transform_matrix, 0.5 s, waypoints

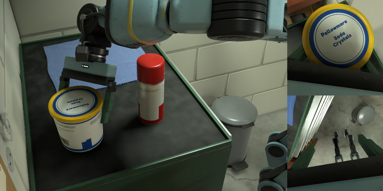R 431 37 225, 0 0 -100, 0 -100 0, 110. L 552 589 79, -5 57 -82, 100 8 -1, 102. Camera 186 1011 555, 35 -70 -62, -90 -43 -2
right matrix: 1.000 0.000 0.000 0.431 0.000 -1.000 0.001 0.037 0.000 -0.001 -1.000 0.225; gripper: 0.110
left matrix: -0.061 0.997 -0.050 0.552 0.819 0.079 0.568 0.589 0.570 -0.006 -0.822 0.079; gripper: 0.102

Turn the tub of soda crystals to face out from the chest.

right matrix: 1.000 0.000 0.001 0.431 0.000 -1.000 0.001 0.037 0.000 -0.001 -1.000 0.225
left matrix: 0.246 0.955 0.167 0.545 0.786 -0.297 0.543 0.588 0.568 -0.002 -0.823 0.080; gripper: 0.090
